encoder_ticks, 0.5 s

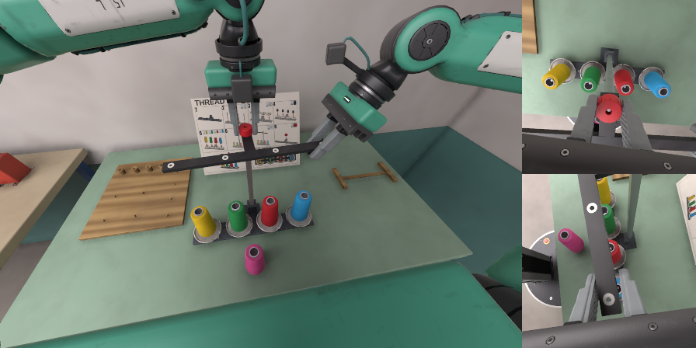R joints 136 63 -110 129 133 -66 -30, 399 -171 1080, 0 52 -85, 100 1 1, 24. L joints 117 15 -85 101 -63 96 -96, 453 -34 1110, 2 0 -100, -8 -100 0, 27. Torso joints 528. Base. Camera 133 -14 1318, 66 -11 -74, -16 -99 0
3592,2769,792,3519,3558,1295,1710,24,3384,2219,1080,3193,1333,3142,955,27,528,0,0,2048

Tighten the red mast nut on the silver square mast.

3592,2769,791,3520,3557,1296,1710,24,3311,2209,1162,3192,1284,3209,390,0,529,0,0,2048
